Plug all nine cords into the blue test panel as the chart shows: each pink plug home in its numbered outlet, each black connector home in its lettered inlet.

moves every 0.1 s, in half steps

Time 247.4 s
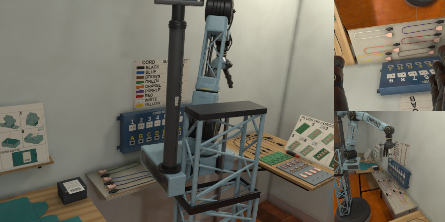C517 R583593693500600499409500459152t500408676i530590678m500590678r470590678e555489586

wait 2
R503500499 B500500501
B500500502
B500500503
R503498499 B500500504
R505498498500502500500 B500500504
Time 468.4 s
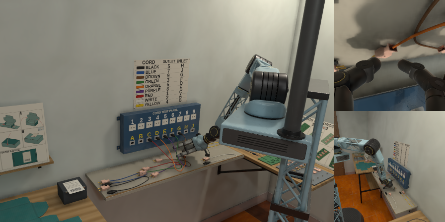C517 R544712708438569539431476432030t500472676i530625657m500526678r470625657e631558665

hold
hold
hold
hold
hold
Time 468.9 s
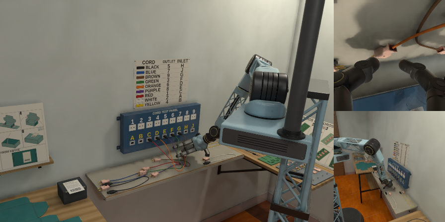C517 R544712708438569539431476432033t500471676i530625657m500527678r470625657e630558665

hold
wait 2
R500500500500502500500t500499500m500501500
R494504499500512500500t500497500m500503500
R489508499501522498500
R487510499502530496500m500502500
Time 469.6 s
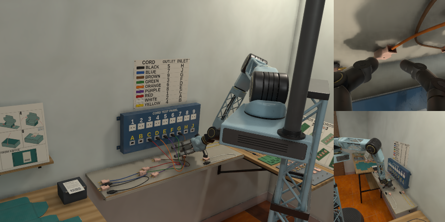C517 R543713708443569545424477440037t500469676i530625657m500529678r470625657e624557666

R487510499504534497500
R489514499504530497500e433506506
R492520498502526496500e445514504
R494524499502516496500
R496522498
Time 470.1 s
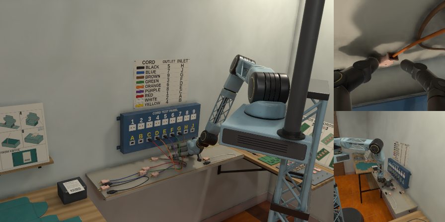C517 R541717708456569558412479457037t500470675i530625657m500530678r470625657e609559668

R499518497
Rt500498501
Rt500497502
Rt500496502
Rt500497502m500499500
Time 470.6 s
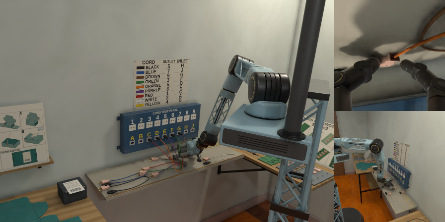C517 R541717708456568559412481457036t500471675i530625657m500530678r470625657e607559668

R494514499497504494500
R488514500499506486500
R485514503501506482500
R486512504499506486500t500495502
R493512505498504492500
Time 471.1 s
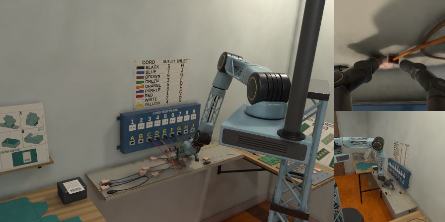C517 R540718709469572561408494461035t500470675i530625657m500529678r470625657e591555667

hold
Rt500495502
hold
Rt500494503
R497510505m500501501
R495510509t500498502m500499501
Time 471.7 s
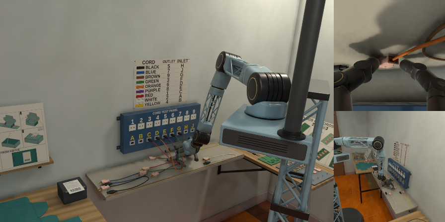C517 R540718709470573562408495461036t500470676i530625657m500529678r470625657e588555667

Rt500503500m500495500
Rt500505500m500494500
Rt500505500m500494499
Rm500494499
Rt500504500m500494500
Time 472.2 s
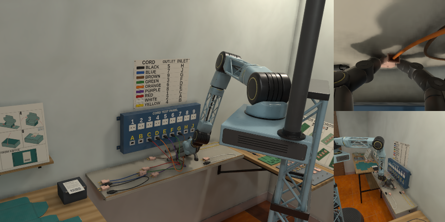C517 R540718710470573562408495461026t500473676i530625657m500523678r470625657e588555667

Rt500505500
Rt500504499i500499501m500494498
Rt500514496i500494505m500481492r500497503
Rt500522492i500493506m500469485r500493506
Rt500524490i500493506m500467483r500492506
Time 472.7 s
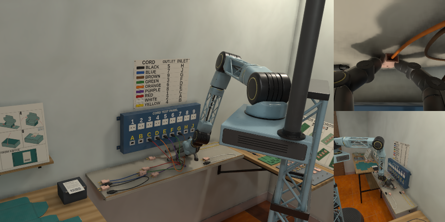C517 R540718710470573562408495461021t500475676i530621660m500519677r470622659e588555667

Rt500524491i500492506r500492506
Ri500492506m500468484r500492506
Ri500492506r500492505
Ri500492505r500492505
Ri500492505r500492505
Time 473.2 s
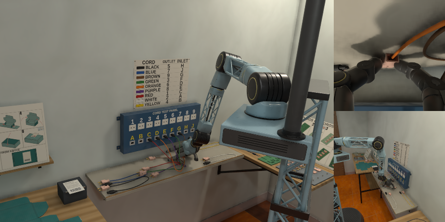C517 R539718710469573562408494461020t500475675i530613667m500518677r470609669e588555667

Ri500492505r500492505
Ri500492505r500492505
R498508499i500492505r500492504
R505496498e515496502
R514484499i500492505r500496502
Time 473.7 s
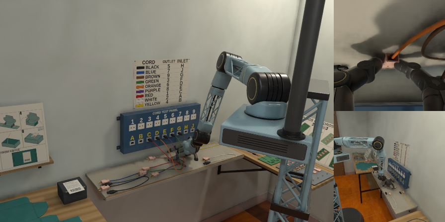C517 R539718710469573561408493461019t500476675i530608670m500519677r470598675e590555667

R520474502i500492505r500497501
R513474501t500520492i500494503m500471486r500497501
R507484499t500515495i500495502m500479491r500496502
Rt500510497m500485495r500497501
Ri500497501r500499501
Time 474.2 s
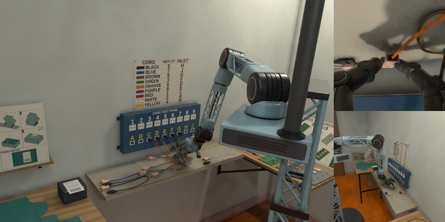C517 R543713710469573561408493461020t500476675i530598675m500519678r470593677e593550667

Ri500496501
R504498497m500484494r500501499
R524492490502492501500
R549486481502482501500e571490503
R567482473501476503500t500512496i500501500m500482493r500501500e598484501
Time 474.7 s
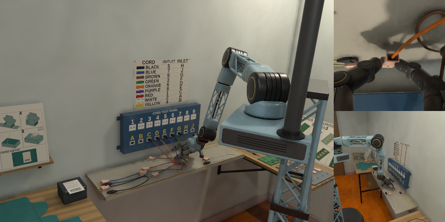C517 R547712708465573559411494455021t500475676i530594676m500520678r470593676e599548667

R576478469501472503500t500514495m500479491r500501500e605480496
R572468465501472503500t500516494m500476489e606470490
R564456462501472503500t500519493m500472487e603460484
R549442465501474503500t500521492m500470485e582446479
R535432467499478502500t500523491m500467483e566436475
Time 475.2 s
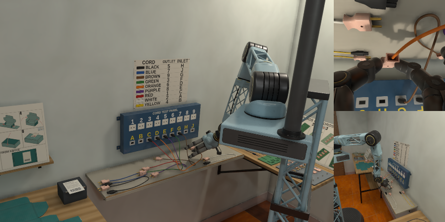C517 R564701698451571550424493435020t500476675i530595676m500519678r470594676e624538664

R520426468500482500500e551426473
R513422468500484500500t500522491
R505420471499484502500
R498420474499484502500e528424465
R483420481500488500500e514426467
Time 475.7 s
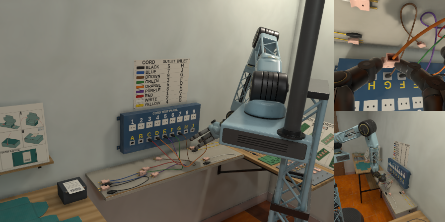C517 R567680690444571542435493425019t500477675i530595676m500519678r470594676e633518656

R467424489500490500500e496430470
R451432498
R439440507
R435444510t500520492i500499500m500470485
R433446509t500517494m500473488r500499500
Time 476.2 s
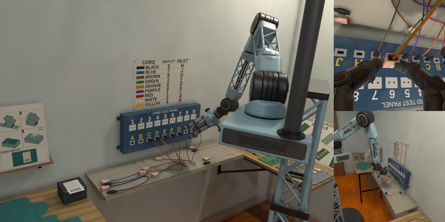C517 R554662690442571540438493422019t500477675i530595676m500519678r470594676e625501650

R432446508499498502500t500512496i500497501m500481492r500497501e461458483
R431448512t500509497i500499501m500484494r500498501e464462482
R432460515500496500500r500501500e461474488
R433478518499496497500i500501500e462488495
R443500528
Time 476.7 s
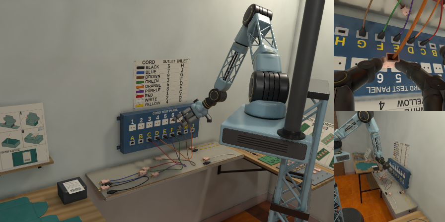C517 R536651694441572538440492421020t500476676i530593677m500520678r470594677e613493647

R461520538500498500500
R474530538t500511496i500501499m500482493
R480526532
R486514517t500514495m500479491
Rt500512496m500481492
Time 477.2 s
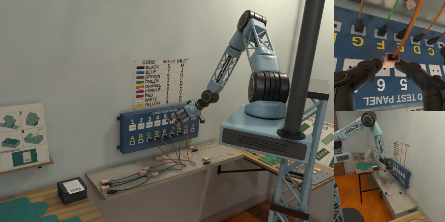C517 R528657702441572537440492420020t500476676i530594676m500520678r470594677e610501652

Rt500510497m500484494
hold
hold
hold
hold
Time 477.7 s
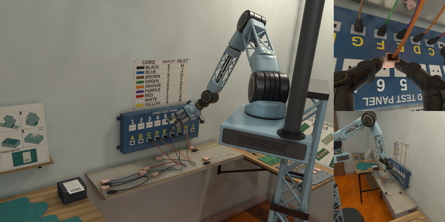C517 R528657702441572537440492420021t500476676i530594676m500520678r470594677e609501652

hold
hold
hold
hold
hold
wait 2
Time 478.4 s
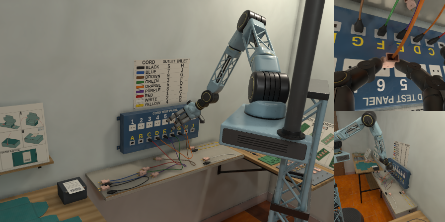C517 R528657703441572537440493420021t500476676i530594676m500520678r470594677e609501652

R495498504498504499500
R490498510497506501500
R486498513497506501500
R489500512498504499500
R492498510498504499500
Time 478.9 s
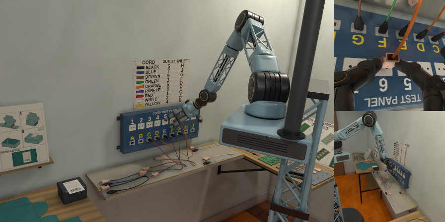C517 R526657705443573538437491423021t500476676i530594676m500520678r470594677e606501652

R493498508
R495498509500500500500
R495500509
R493500508
R494500506
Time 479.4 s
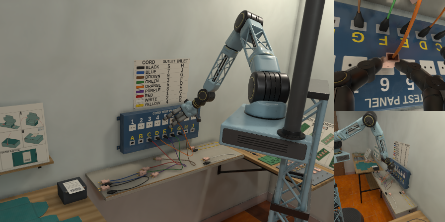C517 R524657707443573538437491423021t500476676i530594676m500520678r470594677e606501652

Rt500512496m500482493
Rt500514495m500479491
Rt500516494m500476490
Rt500518493m500472488
R496500503t500521491m500468484
R493500508t500522491m500466483
